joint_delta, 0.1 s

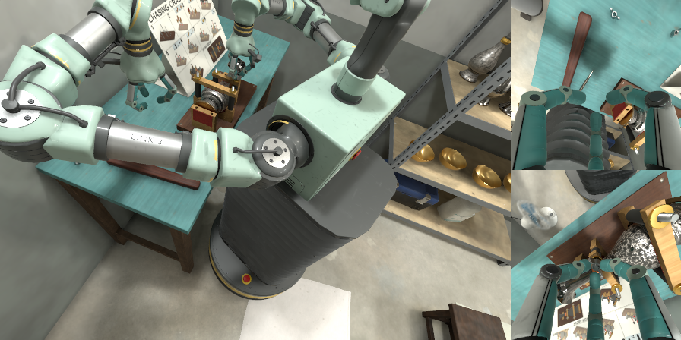R joints 88 29 -74 115 -133 132 167, 428 -103 964, 0 0 -100, 63 78 0, 15, tips 0 -17 145, 13 8 146, -13 6 146. L joints 110 53 -89 119 -114 122 18, 405 248 1028, 0 0 -100, 99 -13 0, 32, tips 0 25 132, 21 -12 133, -21 -12 133. Torso joints 308. Base. Camera -83 478 1522, 27 -50 -83, -71 -68 18

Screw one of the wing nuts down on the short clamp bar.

R523498497492522500450507t500497499i504502500m497502500 L500500500499500500500501t500500500i500500500m500500500 B500500500
